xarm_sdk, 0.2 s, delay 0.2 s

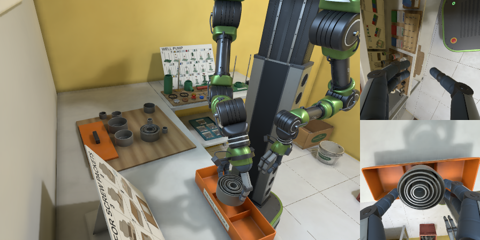R 526 197 914, 0 0 -100, -37 -93 0, 86, tips 0 -50 145, 12 52 147, -12 53 147. L 218 184 778, 44 -12 -89, -86 22 -46, 40, tips 0 29 145, 12 -28 147, -12 -28 147. Base. Camera 1026 439 1450, -62 -60 -51, -71 70 4
right.set_servo_cartesian([526.3, 197.1, 914.3, 179.8, -0.1, -21.9])
right.set_gripper_position(578)
right.move_thumb(0.0, -50.3, 145.0)
right.move_index(11.5, 52.4, 146.7)
right.move_middle(-11.5, 52.9, 146.8)
left.set_servo_cartesian([218.2, 184.4, 778.3, -152.9, -0.1, -104.5])
left.set_gripper_position(267)
left.move_thumb(0.0, 28.7, 145.4)
left.move_index(11.5, -27.9, 146.8)
left.move_middle(-11.5, -27.9, 146.8)
base.move(0.0, 0.0, 0.0)

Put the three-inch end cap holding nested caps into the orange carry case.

right.set_servo_cartesian([527.9, 196.2, 872.7, 179.8, -0.1, -21.9])
right.set_gripper_position(479)
right.move_thumb(0.0, -20.7, 141.6)
right.move_index(11.5, 26.4, 144.7)
right.move_middle(-11.5, 27.8, 145.7)
left.set_servo_cartesian([218.2, 184.2, 778.3, -152.8, -0.1, -104.5])
left.set_gripper_position(265)
left.move_thumb(0.0, 28.9, 145.4)
left.move_index(11.5, -27.6, 146.9)
left.move_middle(-11.5, -27.6, 146.9)
base.move(0.1, -0.1, 0.0)
